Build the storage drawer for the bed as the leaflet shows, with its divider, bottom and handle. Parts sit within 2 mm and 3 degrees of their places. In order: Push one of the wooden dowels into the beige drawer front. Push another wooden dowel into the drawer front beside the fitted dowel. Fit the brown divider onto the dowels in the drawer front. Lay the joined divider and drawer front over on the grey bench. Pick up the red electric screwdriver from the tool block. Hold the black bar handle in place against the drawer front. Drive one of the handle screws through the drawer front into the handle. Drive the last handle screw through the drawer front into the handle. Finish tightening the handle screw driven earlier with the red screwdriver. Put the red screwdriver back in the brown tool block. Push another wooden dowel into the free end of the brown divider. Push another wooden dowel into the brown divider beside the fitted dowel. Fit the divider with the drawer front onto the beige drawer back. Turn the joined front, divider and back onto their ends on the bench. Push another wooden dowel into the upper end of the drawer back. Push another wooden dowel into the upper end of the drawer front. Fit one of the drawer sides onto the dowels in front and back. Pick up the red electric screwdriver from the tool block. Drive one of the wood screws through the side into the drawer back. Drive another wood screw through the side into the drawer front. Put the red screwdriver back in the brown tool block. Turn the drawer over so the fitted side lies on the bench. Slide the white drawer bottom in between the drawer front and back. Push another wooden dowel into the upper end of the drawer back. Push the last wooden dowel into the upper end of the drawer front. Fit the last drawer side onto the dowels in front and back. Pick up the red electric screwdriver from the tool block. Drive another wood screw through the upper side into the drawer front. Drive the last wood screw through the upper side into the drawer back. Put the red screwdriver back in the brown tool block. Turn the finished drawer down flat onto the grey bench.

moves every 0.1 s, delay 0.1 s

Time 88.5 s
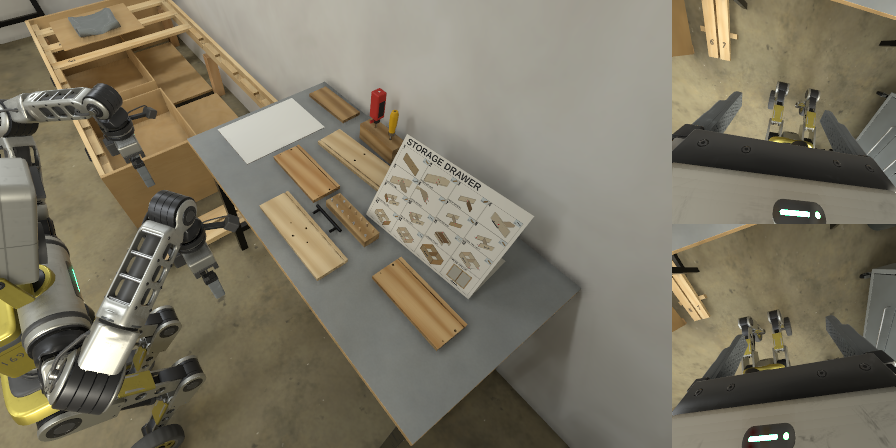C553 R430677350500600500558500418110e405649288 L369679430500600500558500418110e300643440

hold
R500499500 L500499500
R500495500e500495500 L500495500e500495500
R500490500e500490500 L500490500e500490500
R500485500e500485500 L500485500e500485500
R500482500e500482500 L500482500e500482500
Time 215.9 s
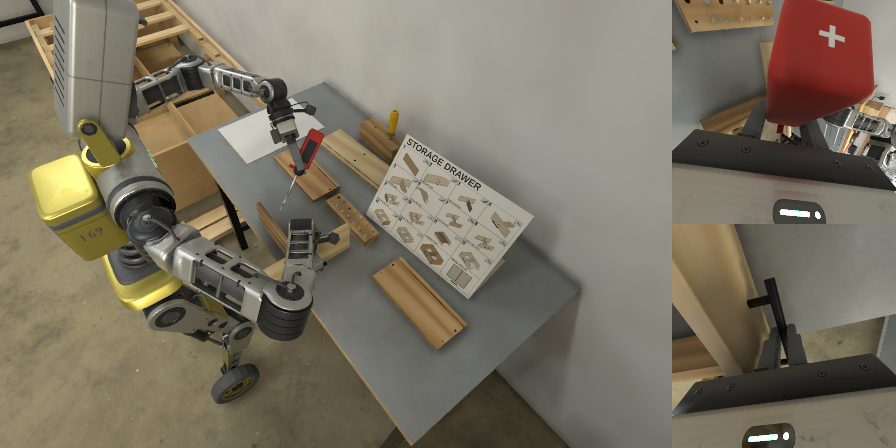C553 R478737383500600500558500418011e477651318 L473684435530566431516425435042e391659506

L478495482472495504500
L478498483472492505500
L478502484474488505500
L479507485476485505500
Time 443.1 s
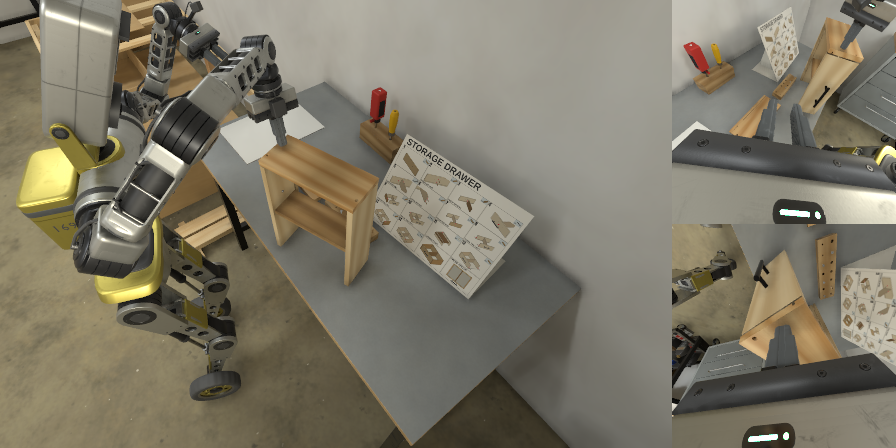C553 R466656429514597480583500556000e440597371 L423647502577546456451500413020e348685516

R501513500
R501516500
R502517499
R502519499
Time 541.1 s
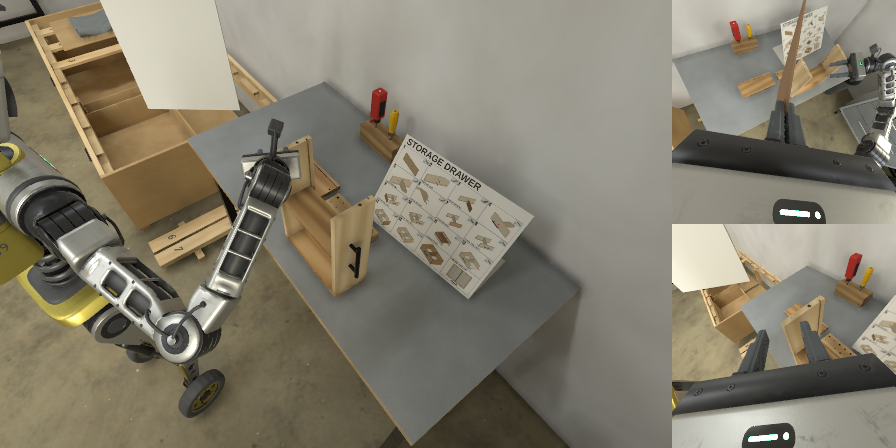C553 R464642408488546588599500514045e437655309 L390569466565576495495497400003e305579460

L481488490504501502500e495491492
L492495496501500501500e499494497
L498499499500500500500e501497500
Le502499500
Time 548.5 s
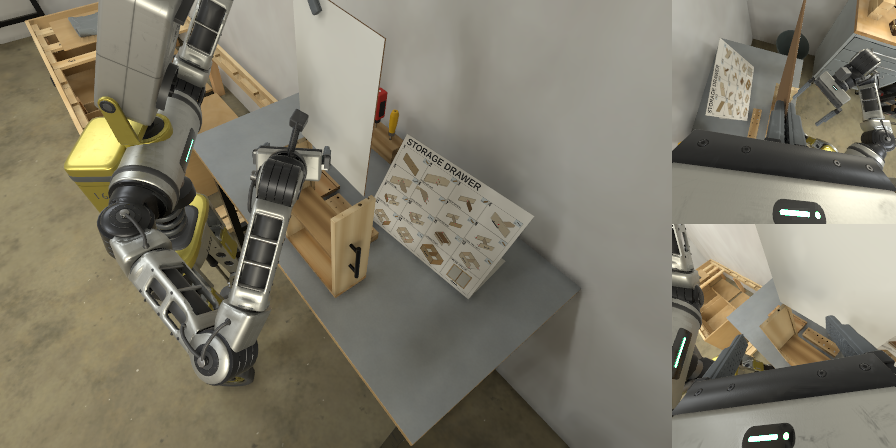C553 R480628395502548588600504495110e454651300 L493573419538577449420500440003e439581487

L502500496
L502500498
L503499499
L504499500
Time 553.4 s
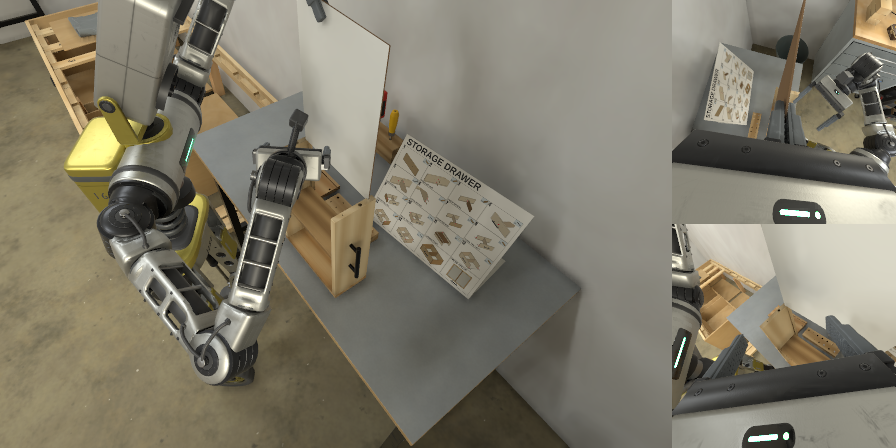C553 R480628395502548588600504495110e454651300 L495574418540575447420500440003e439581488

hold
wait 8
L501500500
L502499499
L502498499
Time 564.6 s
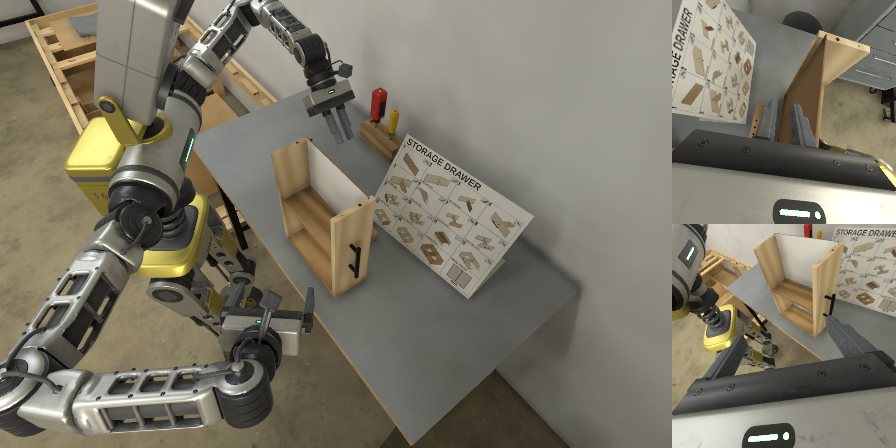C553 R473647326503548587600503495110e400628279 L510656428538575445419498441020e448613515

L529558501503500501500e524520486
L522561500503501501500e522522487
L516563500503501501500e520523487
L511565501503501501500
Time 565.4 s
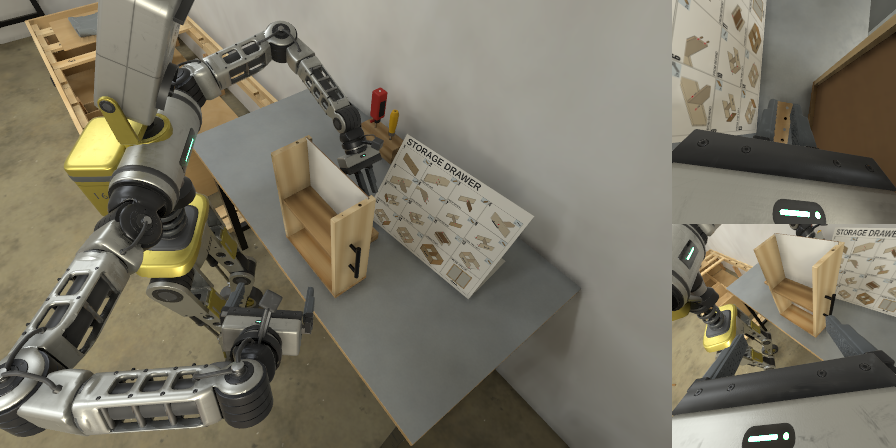C553 R473647326503548587600503495110e400628279 L525708428533581451418499443020e464635503

L500554501
L500542501501500500500e506521489
L499530500
L500517500
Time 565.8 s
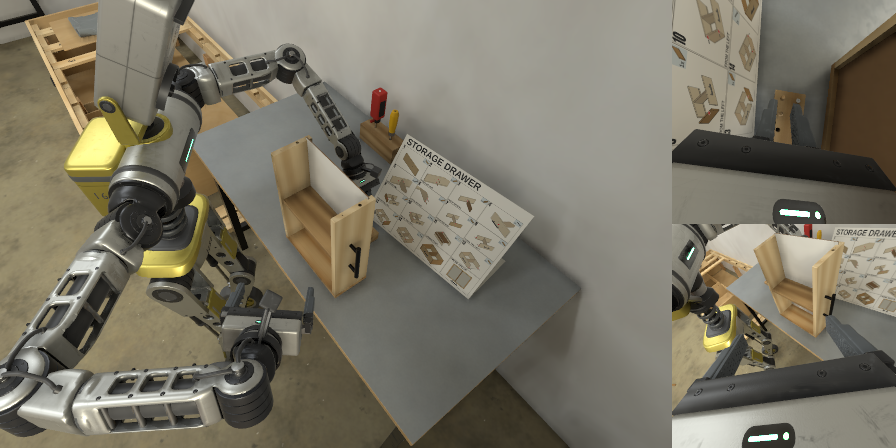C553 R473647326503548587600503495110e400628279 L525729429531582453417500444020e467645499

L500510500
L501503500
hold
hold
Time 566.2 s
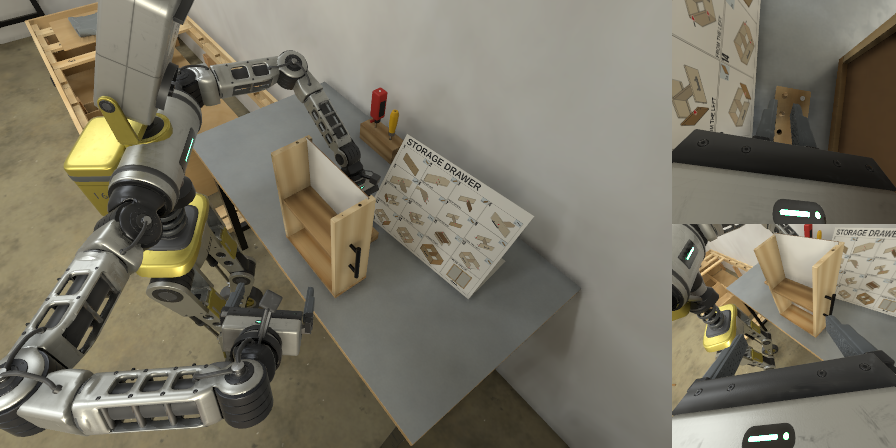C553 R473647326503548587600503495110e400628279 L525733429532582453417500444020e467647498

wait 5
L500502500
L500504500
L499506500
L499507499
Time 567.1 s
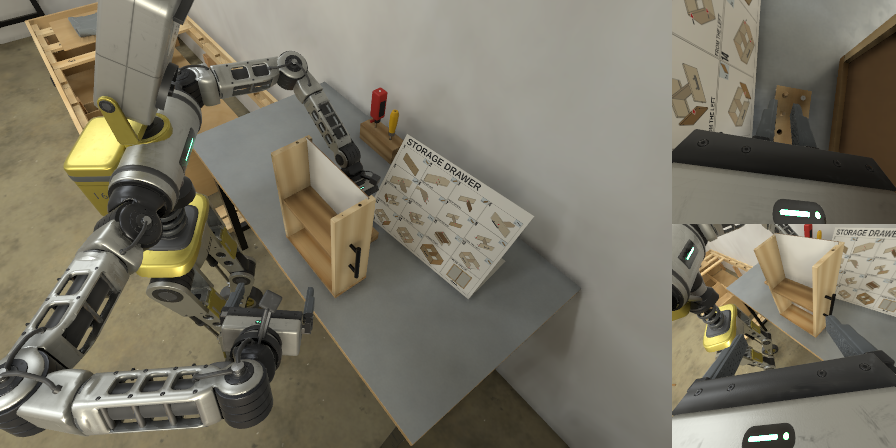C553 R473647326503548587600503495110e400628279 L525734429532582453417500444020e467648498

L499509499501500500500
L500509499
L500507499
L500504500500500500480
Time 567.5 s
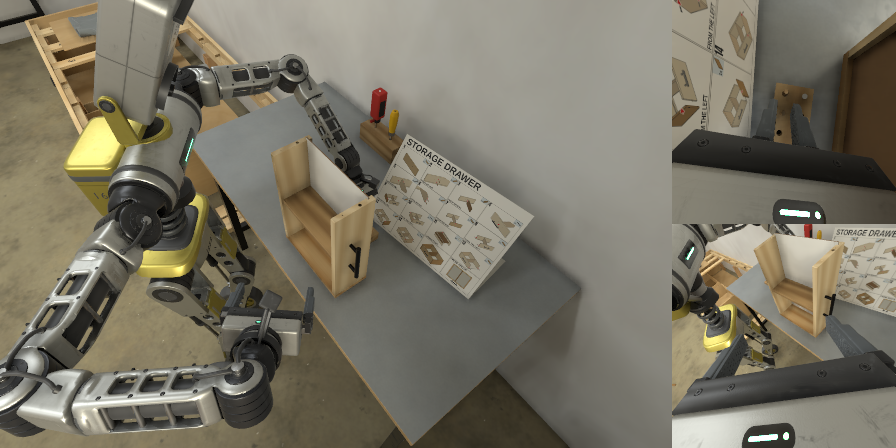C553 R473647326503548587600503495110e400628279 L525737428531583454417500444020e467650496

hold
hold
L500500500
L500499500
L500496500
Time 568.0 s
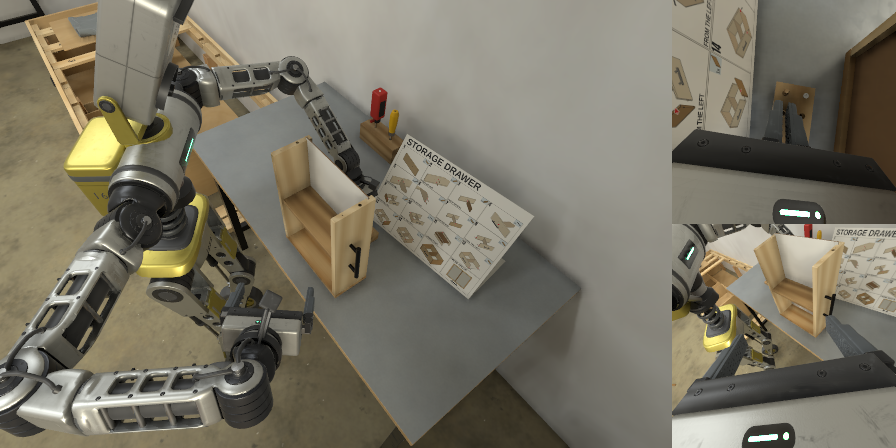C553 R473647326503548587600503495110e400628279 L525738428532583454417500444006e467650496

L500490500
L500480500
L500470501
L501458501500501500500e496474511
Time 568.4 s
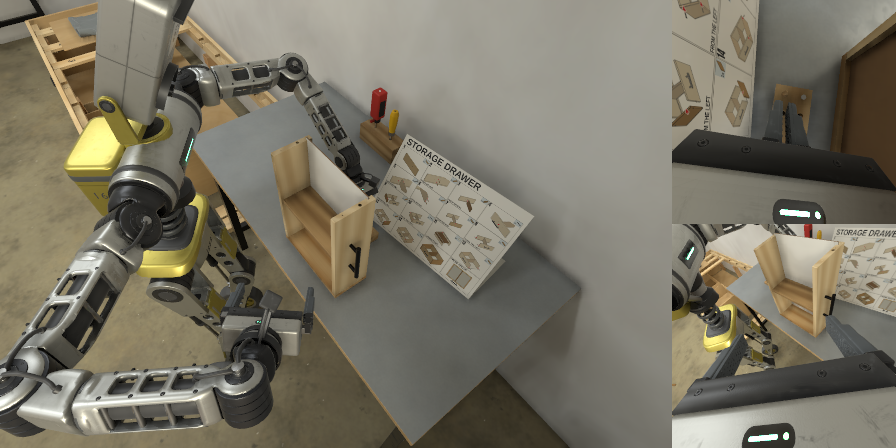C553 R473647326503548587600503495110e400628279 L525732428532583454417500444006e466645499

L501450502e494470511
L499444502499501501500e492471512
L498441502499501501500e489473514
L496440502499502501500e488474513
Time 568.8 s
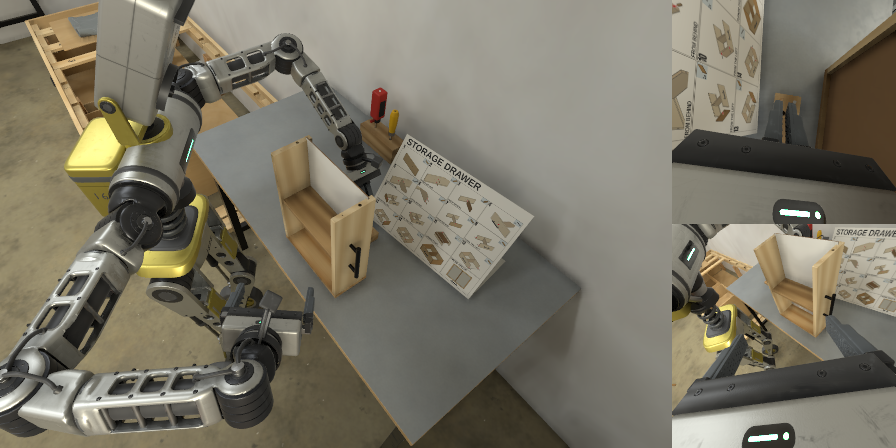C553 R473647326503548587600503495110e400628279 L525710429531583453417499445006e463633504

L494440502499503501500e487475512
L490441501499504501500e486478512
L487441501499504501500e486480511
L484443501499505501500e485479510
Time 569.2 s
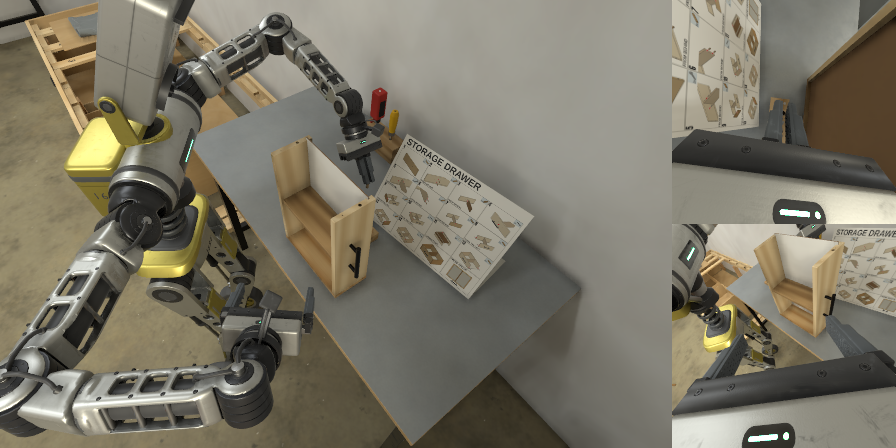C553 R473647326503548588600503495110e400628279 L521684430528582450414498449006e457623509

L480444500499506501500
L475446500499507500500
L469449500499509500500
L463453501500511500500e482487511
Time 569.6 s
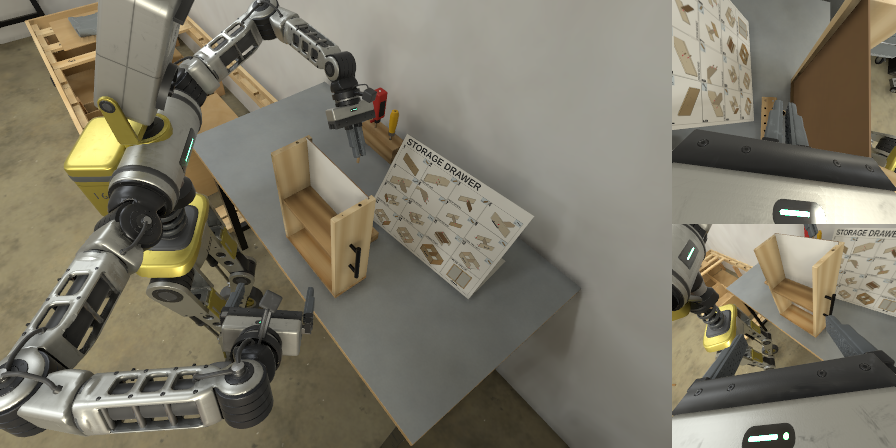C553 R473647326503548588600503495110e400628279 L512660430523582447410497457006e450616514

L457459501500512500500e481488511
L451468502500513500500e479493514
L447478503501514499500e479498515
L448491504501514499500e480502515
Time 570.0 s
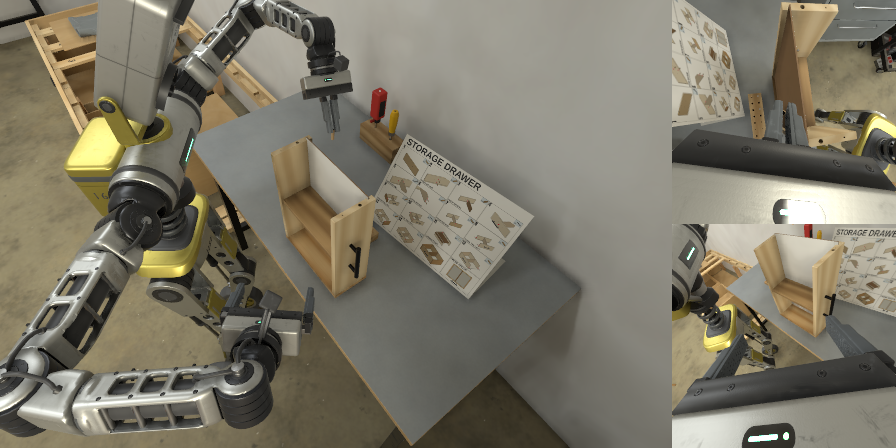C553 R473647326503548587600503495110e400628279 L492644431514582444404498474006e441612520

L455502504502512499500
L469511503501508499500
L484516501501505500500
L494514500
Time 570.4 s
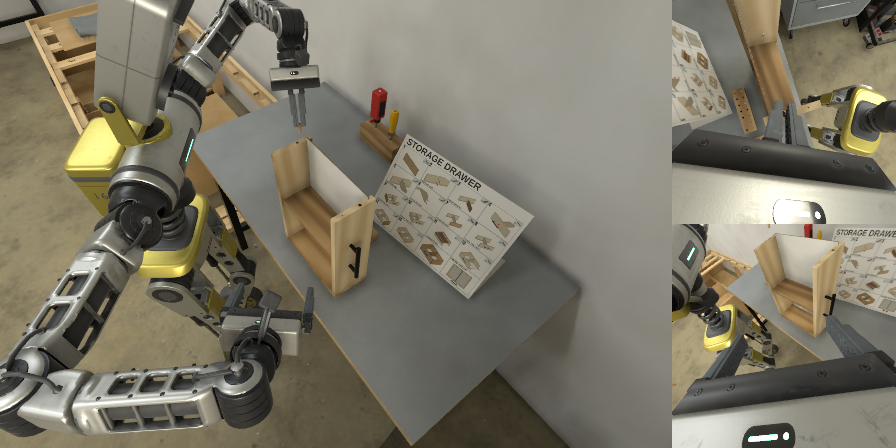C553 R473647326503548587600503495110e400628279 L476645432507582444401501488006e436615524

L499509500
L500505500
hold
hold
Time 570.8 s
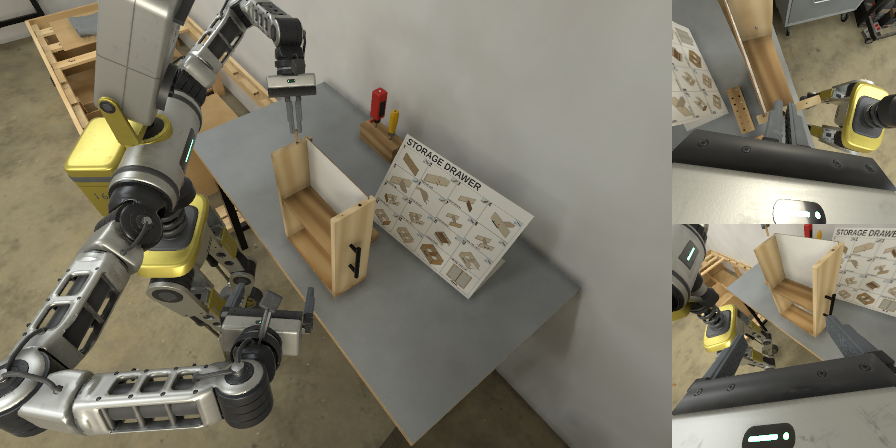C553 R473647326503548587600503495110e400628279 L475649432506583444401500489006e436616525

hold
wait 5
L500501499500500499500
L501503499
L501506498500500498500
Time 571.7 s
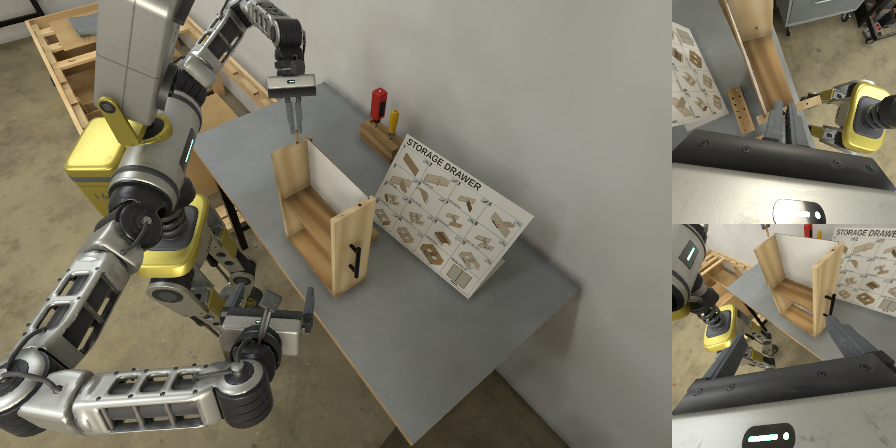C553 R473647326503548587600503495110e400628279 L475649432507583444401501489006e436616525

L501509498
L500510499
L500511500
L500512499
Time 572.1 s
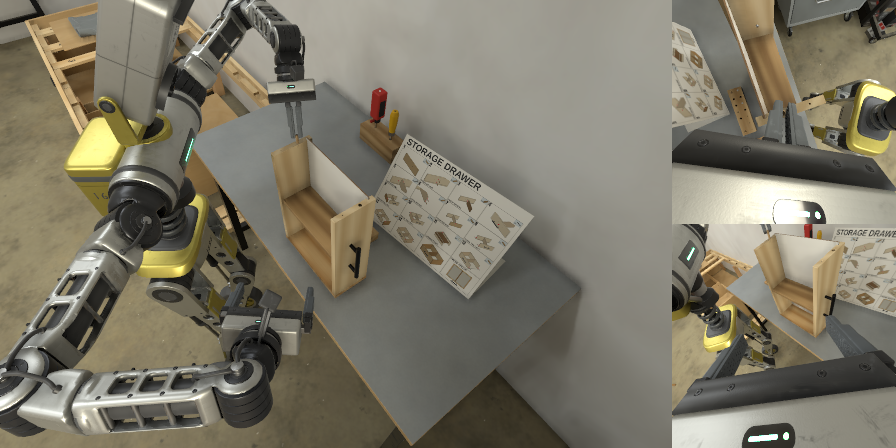C553 R473647326503548587600503495110e400628279 L475653432508582444401502489006e436617525

L500514499500500500500
L500515499
L500516499
L500515499e501500500
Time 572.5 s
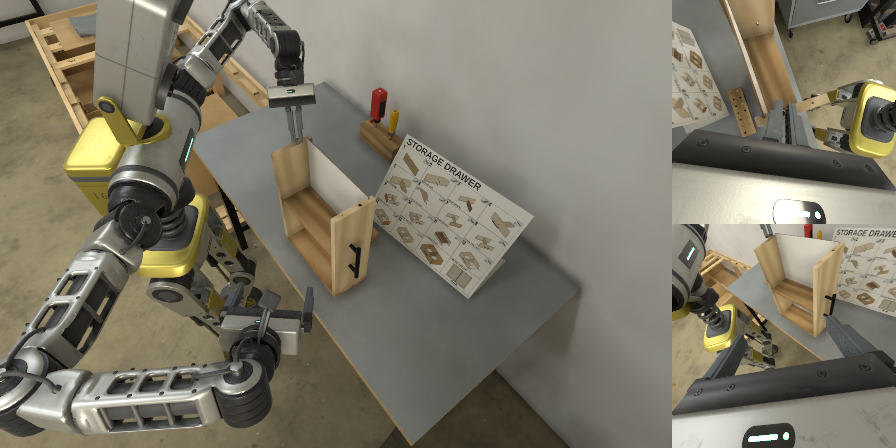C553 R473647326503548587600503495110e400628279 L475656432509582443401503489006e436619526

L500514499
hold
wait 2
L501510499
L501506499
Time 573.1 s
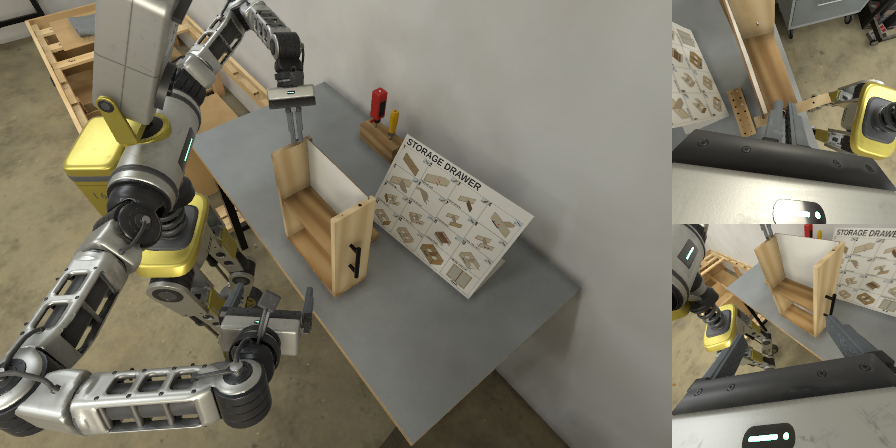C553 R473647326503548587600503495110e400627279 L475656432509581443401503489006e435619526

L501503499
L500500499501500501514
L500499499
hold
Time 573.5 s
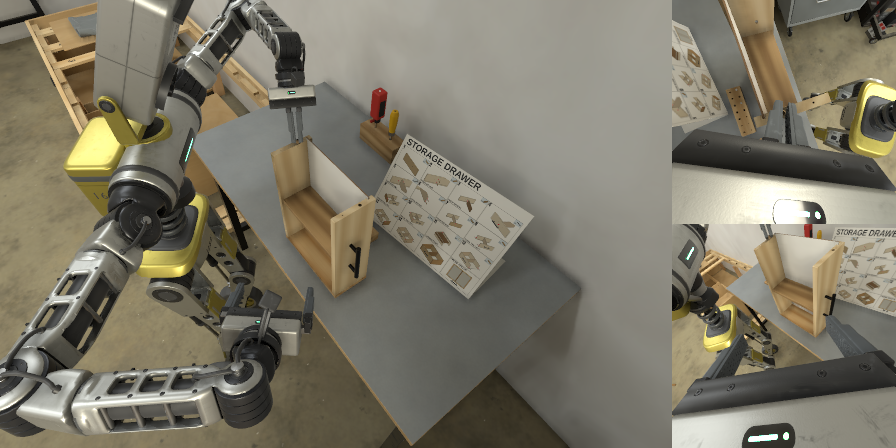C553 R473647326503548587600503495110e400628279 L475656432508582444401502489020e436618525

hold
L501499500
L501495500
L501489499
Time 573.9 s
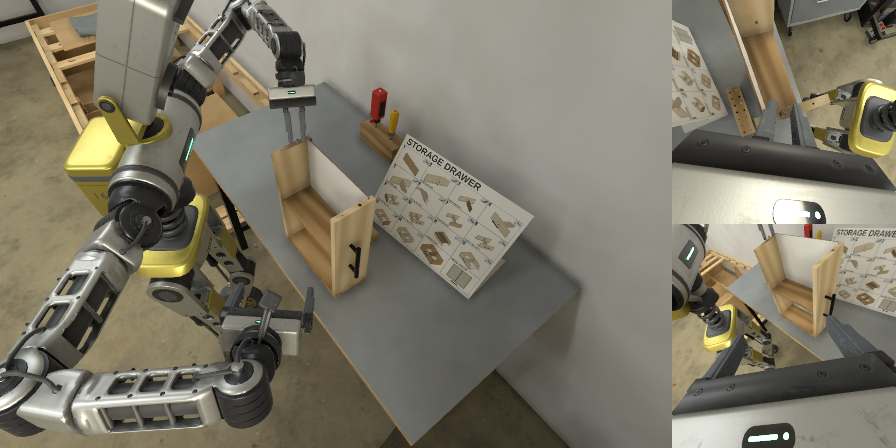C553 R473647326503548587600503495110e400628279 L475655432508582444401502489020e436618525

L508483497499498501500
L518479495498496502500
L534485490497492503500e516489484
L546496487497488505500e522491480
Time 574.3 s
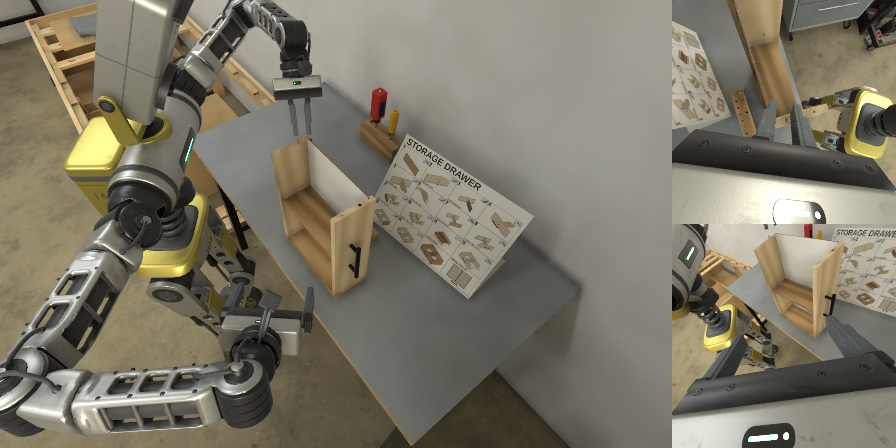C553 R473647326503548587600503495110e400628279 L483647429509581442402499483020e440614521

L553512487497487505500e526497478
L554525488497486504500
L549537491498487503500
L543545494500488502500
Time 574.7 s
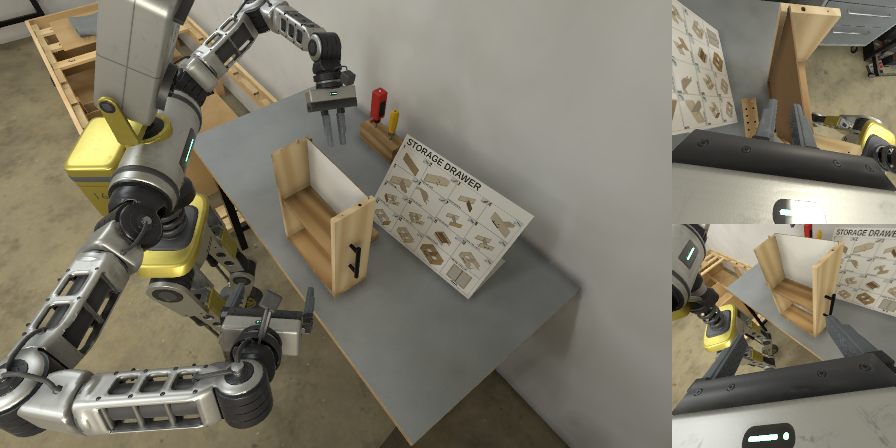C553 R473647326503548587600503495110e400628279 L505656424515580442407491465020e451615512

L537552496501490501500e520514484
L532556497501491500500e518515485
L527559498502492499500
L523561499502493498500
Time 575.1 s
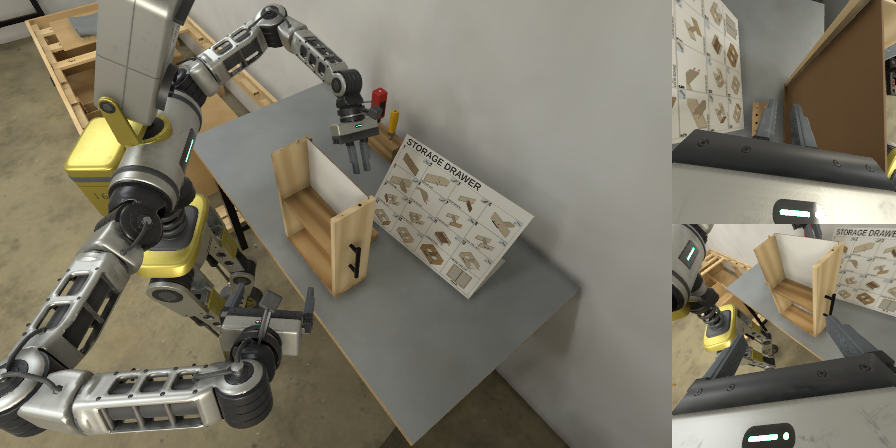C553 R473647326503548587600503495110e400628279 L519679423522581446413491452020e460622506

L519562499502494498500
L516563500503495498500e514524485
L513563500503497497500e514523482
L511562499503498497500e512525482
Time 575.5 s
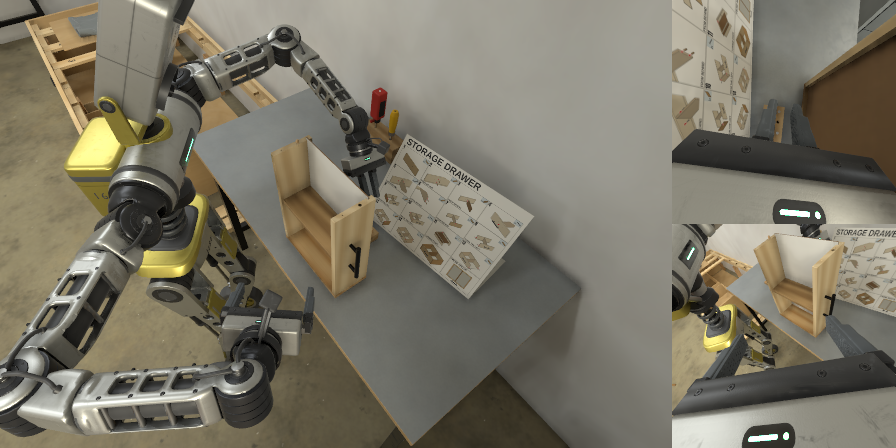C553 R473647326503548587600503495110e400628279 L527705422528582450416496446020e466633499

L508559499502498497500e510528484
L505553500502498498500e508527484
L503541500
L501529500500499499500
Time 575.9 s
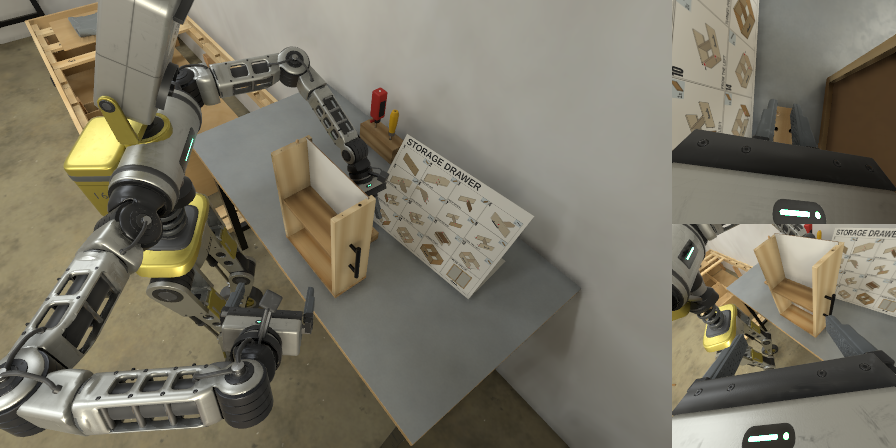C553 R473647326503548587600503495110e400628279 L529727422531583453417499444020e470645492

L500517500
L500510501
L500505500
hold
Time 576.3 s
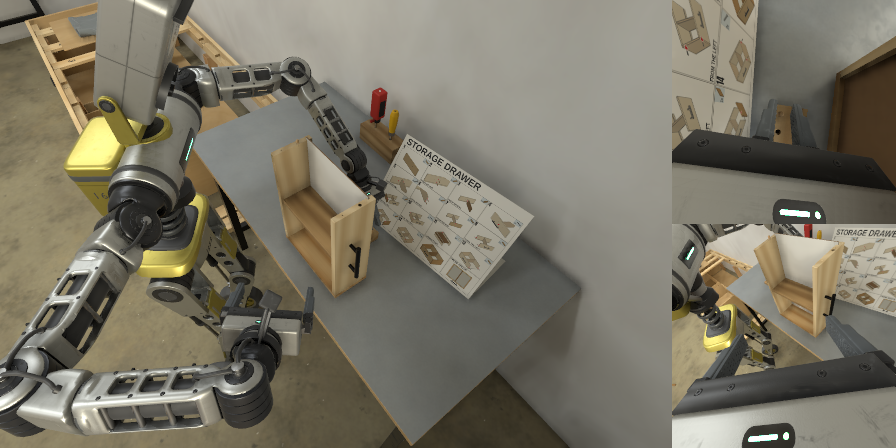C553 R473647326503548587600503495110e400628279 L529733422532582453417500444020e470648492

L500500500
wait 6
L500502500
L500505500
L500509500501501500500
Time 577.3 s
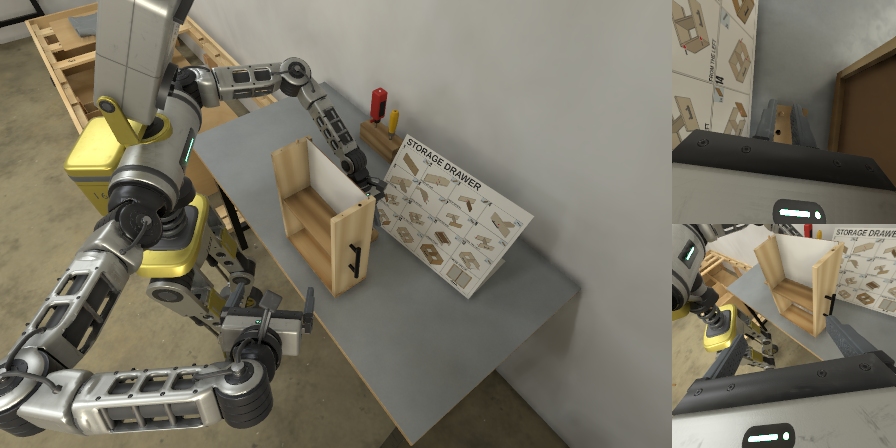C553 R473647326503548587600503495110e400628279 L529733422532582453417500444020e470649491

L500511500
L499510500
L499506500500500500480
L500503500
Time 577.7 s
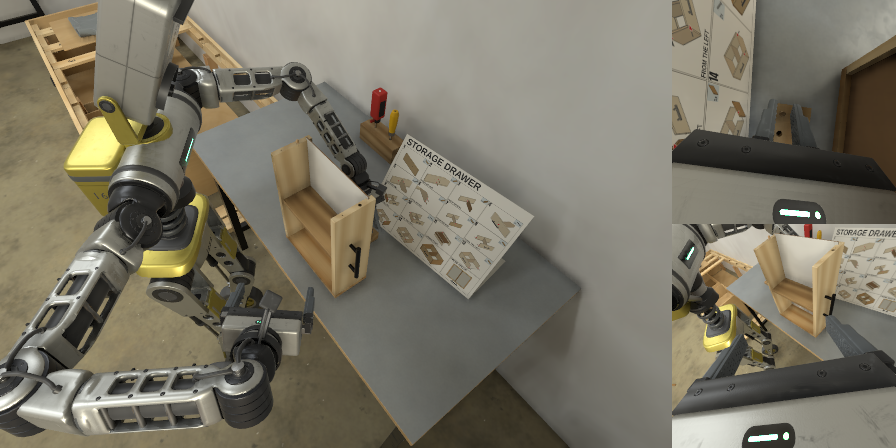C553 R473647326503548587600503495110e400628279 L529737422531583453417500445020e470651490

hold
hold
hold
L500497500
L500491500
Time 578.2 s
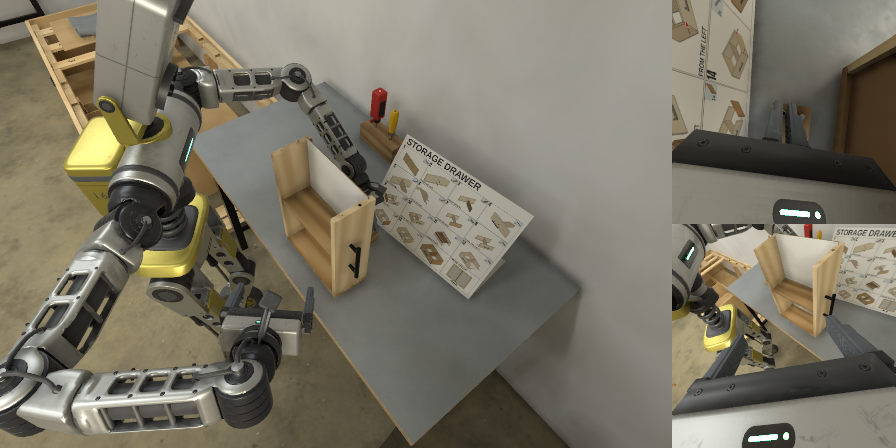C553 R473647326503548587600503495110e400628279 L529737422531583453417500445006e470652490

L501480499e501484503
L501471497e501477503
R500500500 L504460494500501499500e500474504
L505453490e500472501
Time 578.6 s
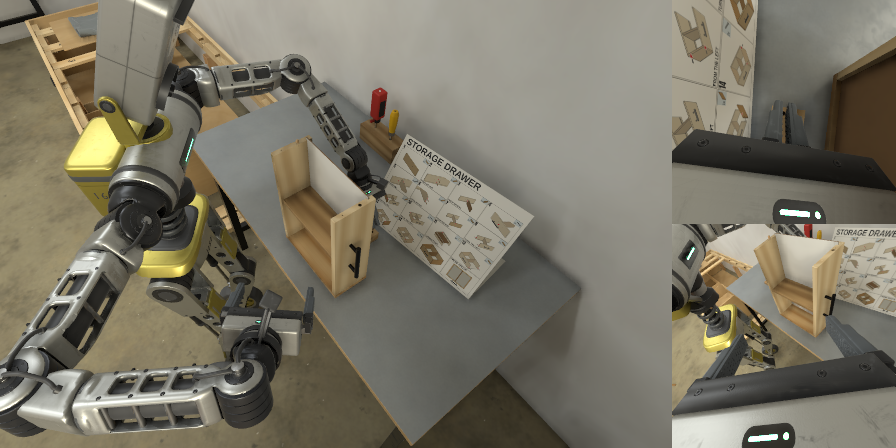C553 R473647326503548587600503495110e400628279 L530725421532583453417501445006e470643492

L506447487500502500500e500473499
L506444484500503500500e500475497
L506443482500503499500e500477495
L506444481500504499500e500475491
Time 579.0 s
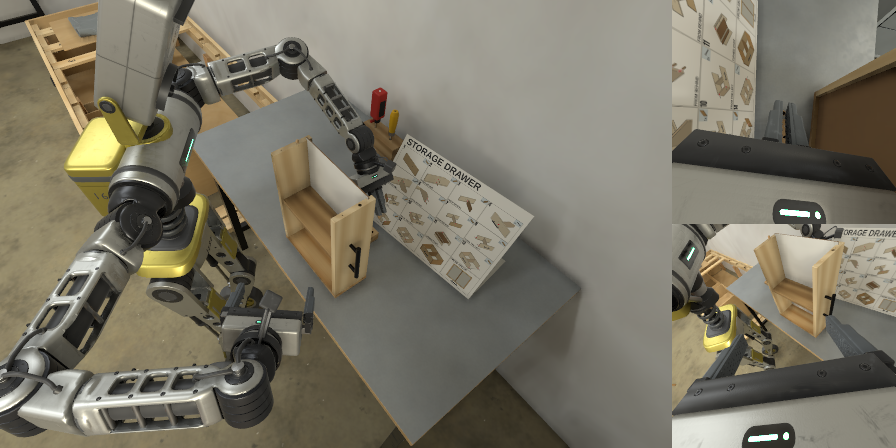C553 R473647326503548587600503495110e400628279 L532702414531582452415502448006e470632491

L505444481500504500500
L504444481500504500500
L502444480500504500500
L500445479499505499500e499479485
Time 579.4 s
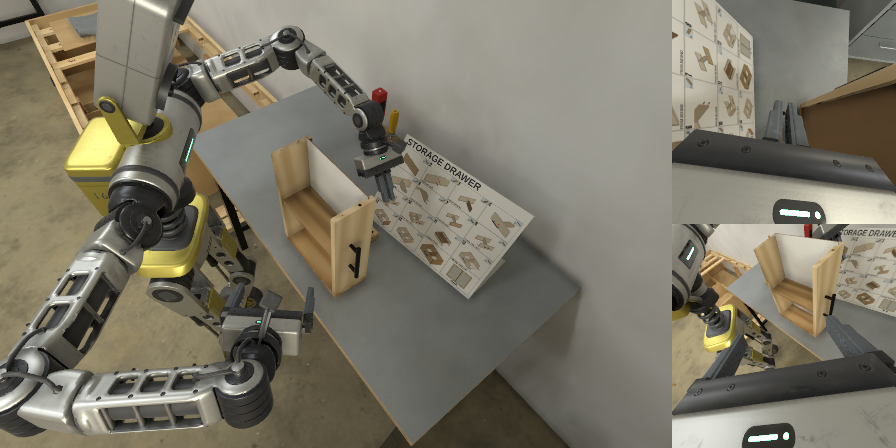C553 R473647326503548587600503495110e400628279 L534678406528582451412502453006e470623486

L497445477499505500500
L495446476500506500500
L491448475500508500500
L486451473500509500500e497482477
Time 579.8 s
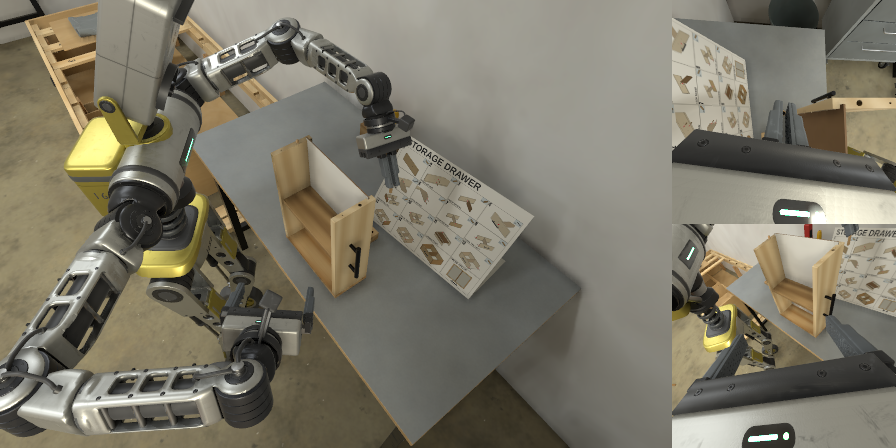C553 R473647326503548587600503495110e400628279 L532655396523582448408502462006e469615477

L477458471500512500500e496483478
L469468470500514501500e497487481
L466487474500515501500e499495489
L468503479500514501500e500500496
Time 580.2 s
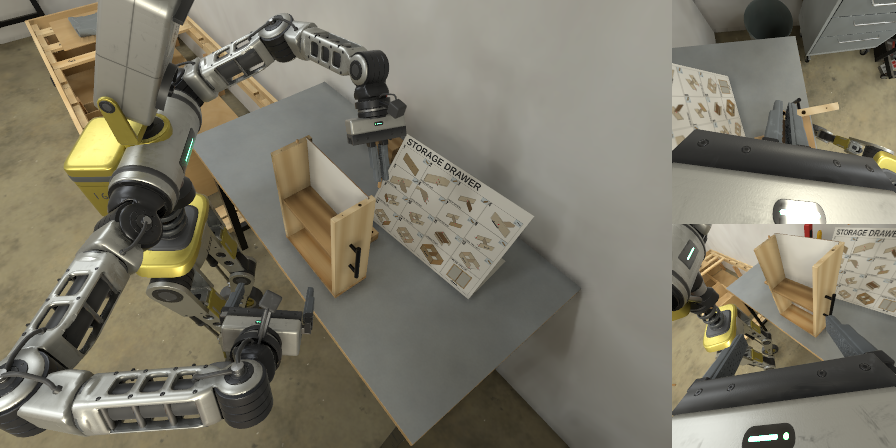C553 R473647326503548587600503495110e400628279 L522641385514582445403501477006e468610470

L477515487500509501500
L488518494500505501500
L496515498
L499510500
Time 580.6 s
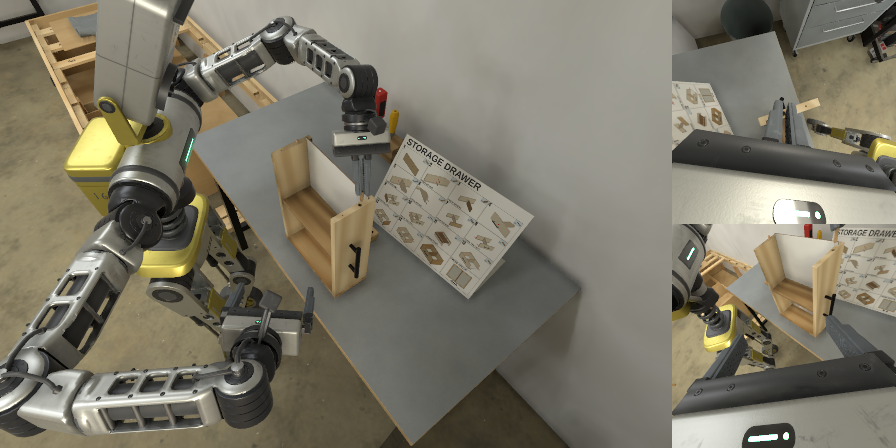C553 R473647326503548587600503495110e400628279 L513647380506583444401500490006e469612470

hold
L500501500
hold
hold
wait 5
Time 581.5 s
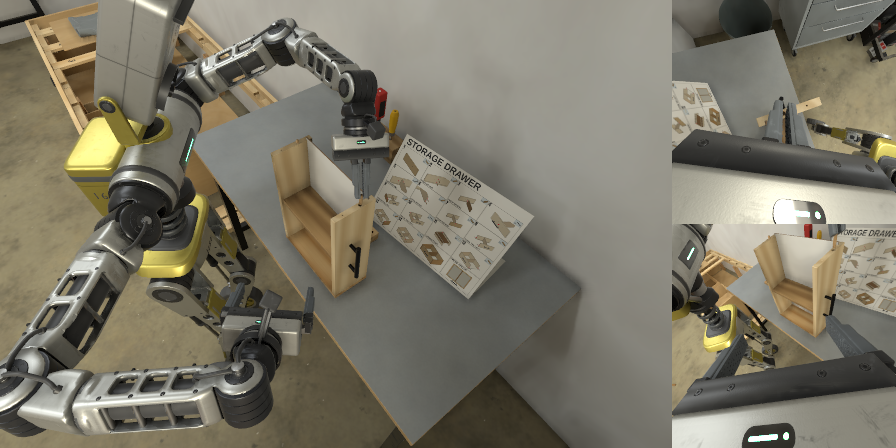C553 R473647326503548587600503495110e400628279 L513649380506583444401500489006e469612470

L500502501
L500504501
L500507501499500499500
L499509501
L500510500
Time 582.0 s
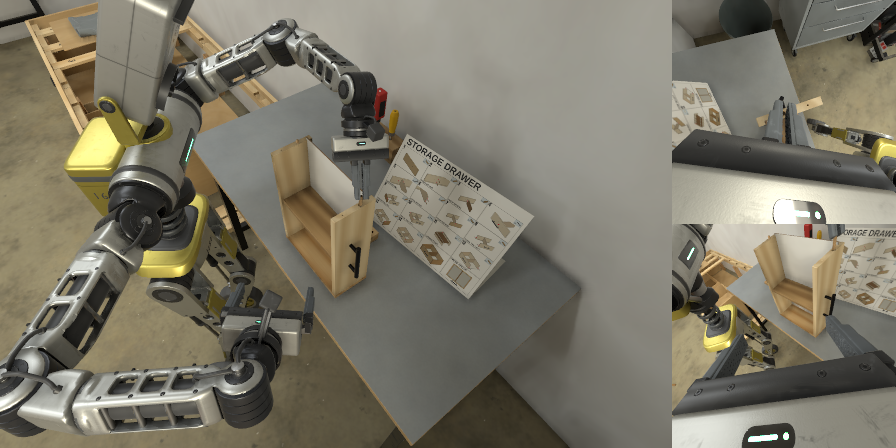C553 R473647326503548587600503495110e400628279 L513651381507582443401501489006e470613472

L500511500
L500513500
L500515500
L500517500
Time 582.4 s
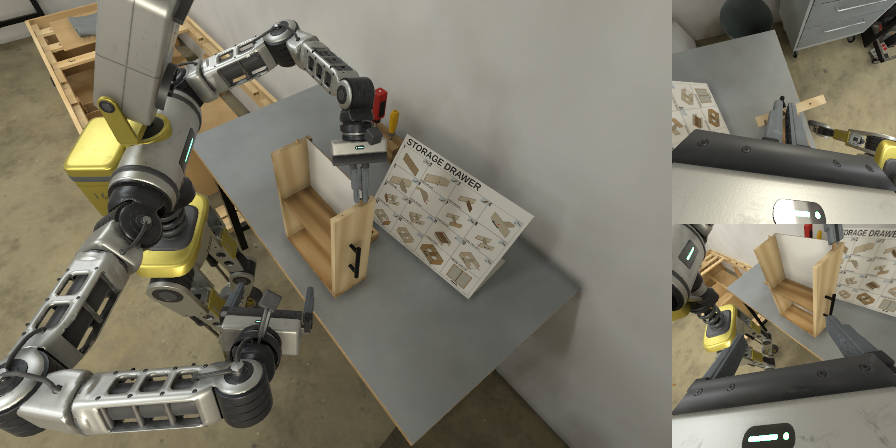C553 R473647326503548587600503495110e400628279 L513653381507581442401501489006e470615473

L500518500
L500517499
L500516499
L500516499
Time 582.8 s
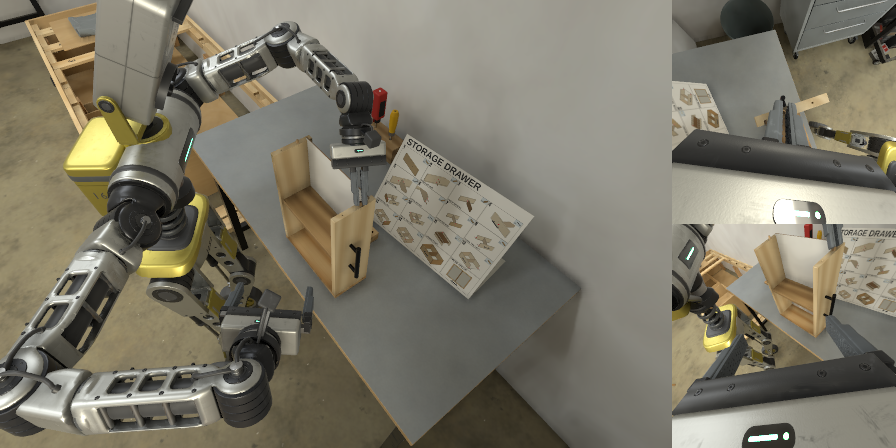C553 R473647326503548587600503495110e400628279 L513655381508581442401502489006e470616474

hold
hold
hold
L500510499e500499496
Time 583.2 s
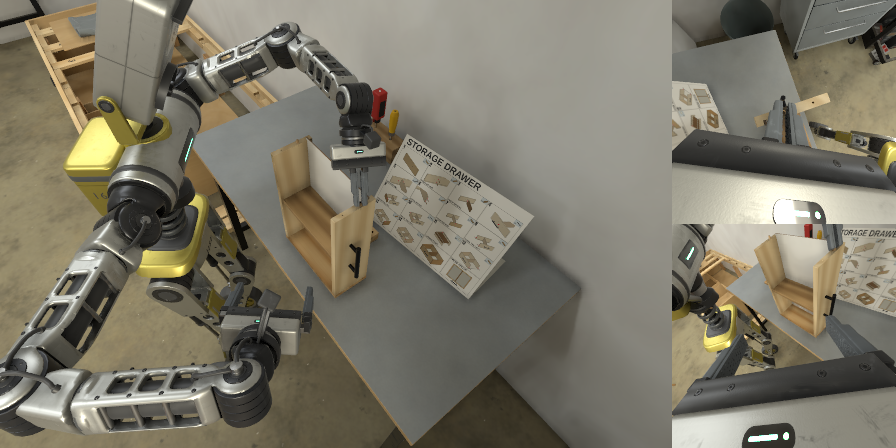C553 R473647326503548587600503495110e400628279 L513656381508581442401502489006e470616474

L500507499
L500503500
L500500500502500501514
L500499499501500501500
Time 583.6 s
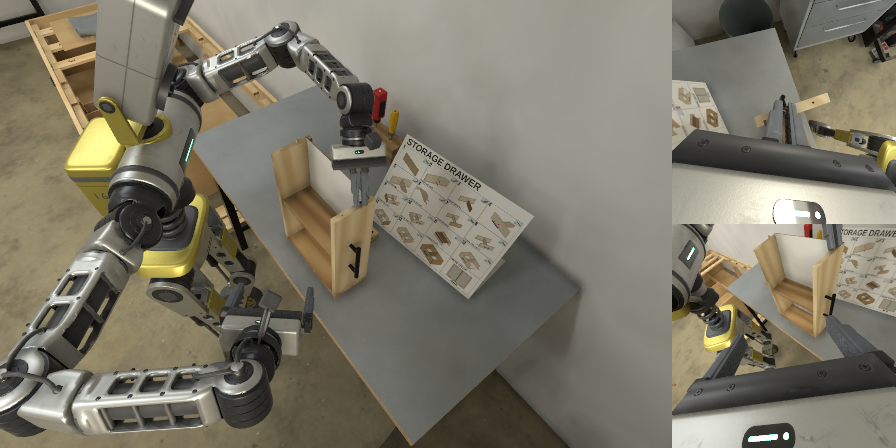C553 R473647326503548587600503495110e400628279 L513656381507582443401501489006e470615473

hold
hold
hold
L500495500
L501489502
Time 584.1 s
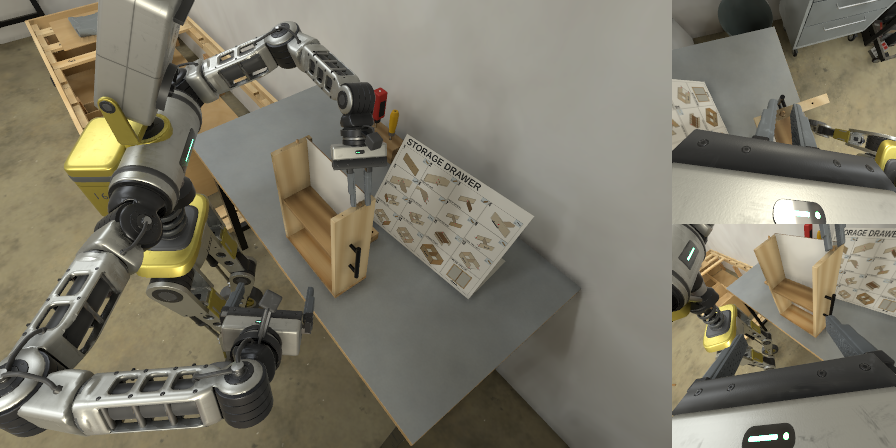C553 R473647326503548587600503495110e400628279 L513655381506582443401500489020e470615472

L503480508500502499500
L507475516500505498540
L513477531501508497540e497495511
L518484545502511495540e497499518
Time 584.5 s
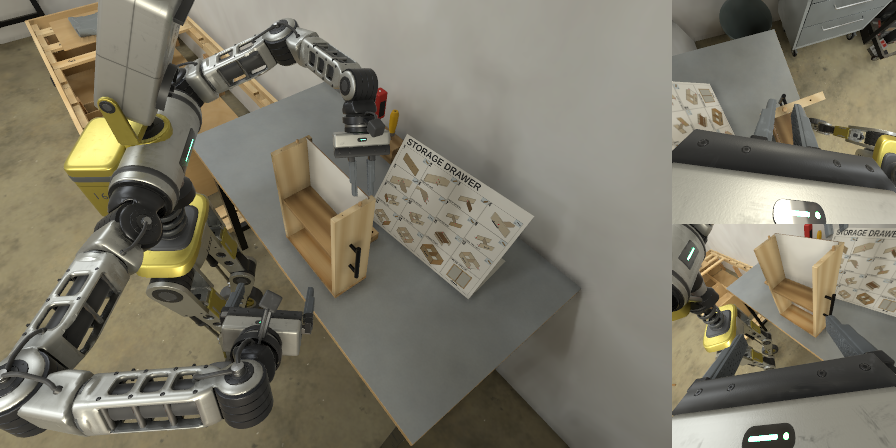C553 R473647326503548587600503495110e400628279 L515646385505582443400502494053e469613475

L519494554502513494540e498507524
L516505559502514495527e498511527
L512515560503514495500e496513530
L507521559503514495500e494515532
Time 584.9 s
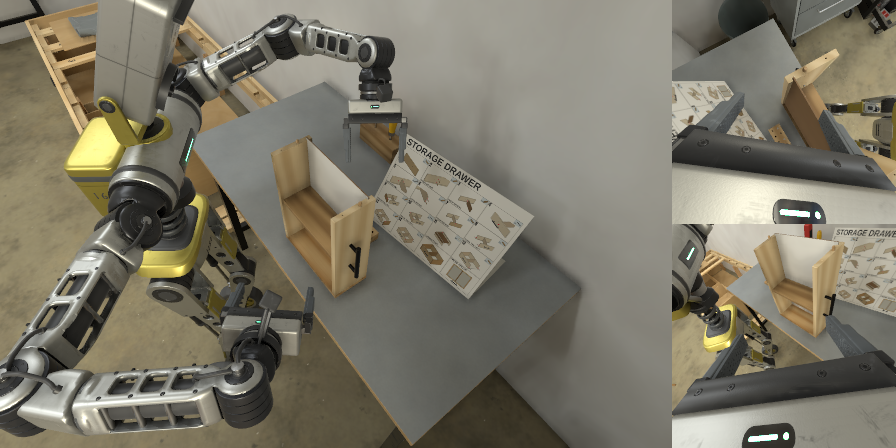C553 R473647326503548587600503495110e400628279 L522645409501584445401510513105e468617486

L503527557504513496500e493517531
L499531556504512497500e491516531
L495535553504511497500e489516531
L492538552504511498500e487517530
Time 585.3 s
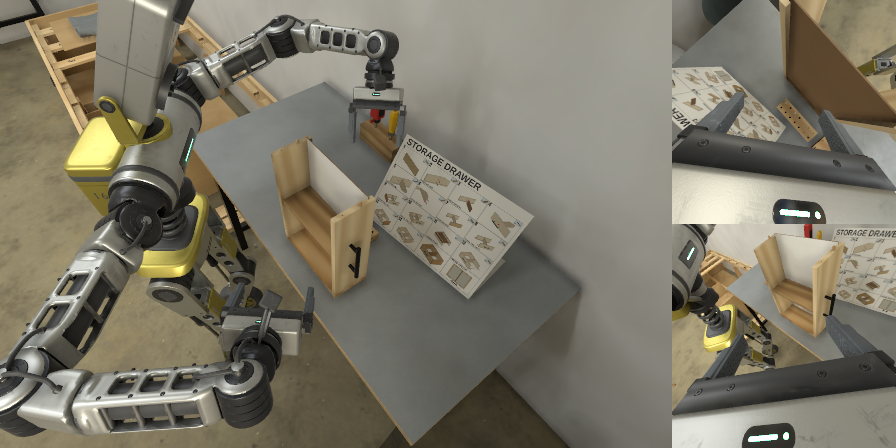C553 R473647326503548588600503495110e400628279 L523657433496586450406515532105e464624500

L488540550504511499500e486518528
L486541548504510499500e485519527
L484542547504510499500e483517526
L483542546504510499500
